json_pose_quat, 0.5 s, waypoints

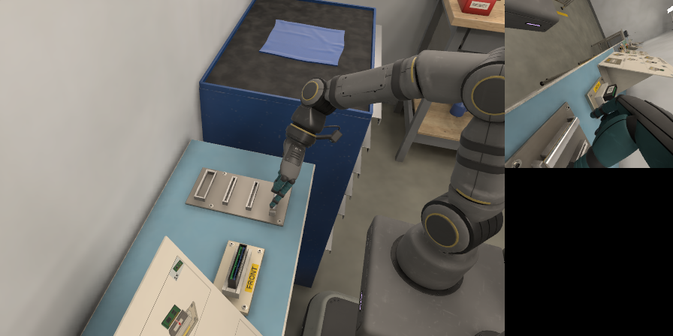R 407 -27 59, 34 2 -94, -7 100 0, 60, tips 13 -11 103, 13 88 104, 5 37 66. Camera 324 492 662, 18 -67 -72, -95 -31 4
{"arm": {"position": [0.407, -0.027, 0.059], "rotation": [0.172, -0.033, 0.985, 0.005], "gripper": 0.060, "thumb": [0.013, -0.011, 0.103], "index": [0.013, 0.088, 0.104], "middle": [0.005, 0.037, 0.066]}}

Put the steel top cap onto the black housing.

{"arm": {"position": [0.406, -0.027, 0.051], "thumb": [0.013, -0.010, 0.104], "index": [0.014, 0.089, 0.104], "middle": [0.005, 0.036, 0.063]}}
